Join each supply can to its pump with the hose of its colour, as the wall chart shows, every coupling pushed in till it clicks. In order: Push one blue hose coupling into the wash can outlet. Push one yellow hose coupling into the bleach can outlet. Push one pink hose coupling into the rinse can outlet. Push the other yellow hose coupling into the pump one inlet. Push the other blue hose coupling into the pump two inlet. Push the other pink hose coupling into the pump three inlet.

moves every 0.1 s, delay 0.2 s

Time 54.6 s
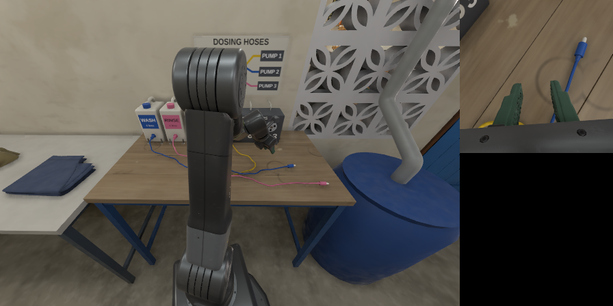C537 R555614405546583532557501418034e495515316

R536516489500519499500
R528515493500518499500
R517512496500514499500
R508508499500509499500
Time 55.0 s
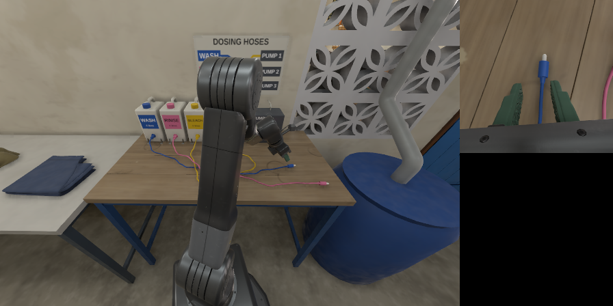C537 R573621399554583518531500405034e502518324

R502503499
R500501499500501500500
hold
hold
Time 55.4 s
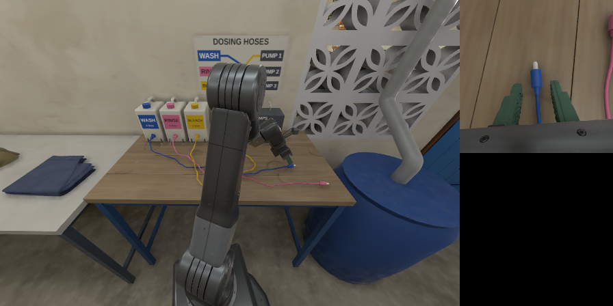C537 R576625398556582511520500402034e506521329

hold
hold
hold
R498499500
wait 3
R505505500
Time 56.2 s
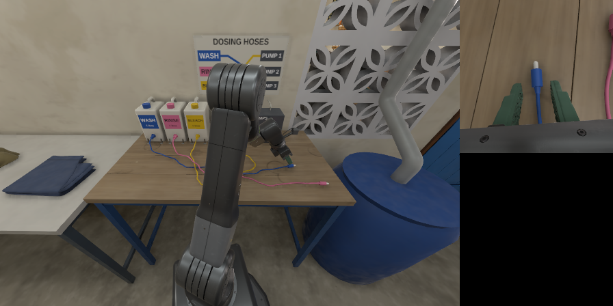C537 R576625399556582511520500402034e506521330

R510512501500501500500
R512518501
R510521501
R507517501500500499500
R504511500
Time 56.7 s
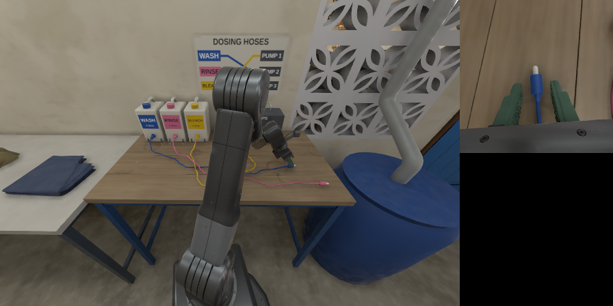C537 R580630399556582510519500402034e509524333

R501505499
hold
hold
R499498499500500500466
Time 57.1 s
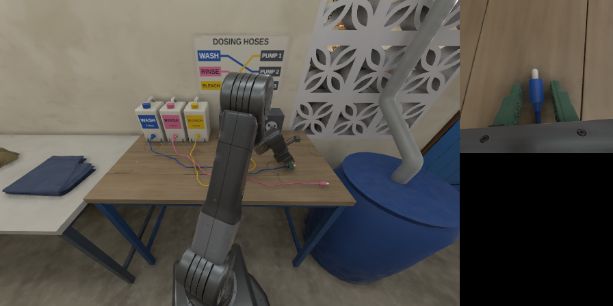C537 R582636400556582510519500402034e511527337

hold
hold
hold
hold
hold
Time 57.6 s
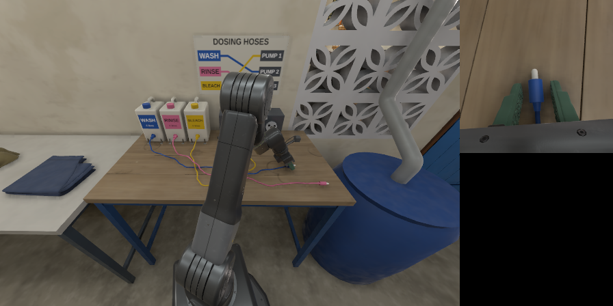C537 R582635400556582510519499402029e511527337

hold
hold
R499494500500499500500
R498487500500497500500
R494478502500491500500
